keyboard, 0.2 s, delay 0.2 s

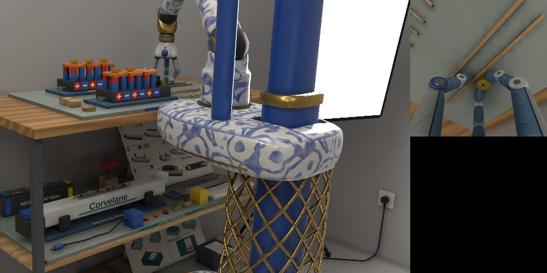R -138 296 2024, 0 100 0, -87 0 50, 33, tips 0 -24 147, 22 12 146, -21 12 147. Base. Camera 1186, 1 24 97, 100 -5 0

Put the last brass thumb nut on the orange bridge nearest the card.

> x22 thumb 0 2 -2 index -4 -2 -3 middle 2 -2 -3
